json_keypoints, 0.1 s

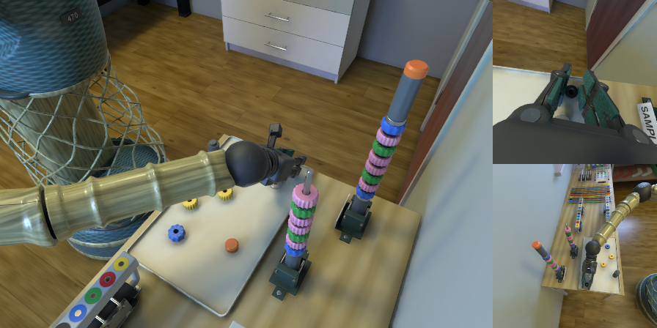R 815 19 38, 14 75 -65, 98 -18 0, 24. Camera 995 -513 663, -33 57 -75, 87 49 -2
{"arm": {"points": [798.1, -71.3, 115.6, 793.8, 22.7, 38.0, 836.8, 14.6, 38.2]}}

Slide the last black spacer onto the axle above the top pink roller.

{"arm": {"points": [799.6, -76.3, 139.3, 800.4, 16.9, 61.7, 834.6, 10.2, 61.8]}}
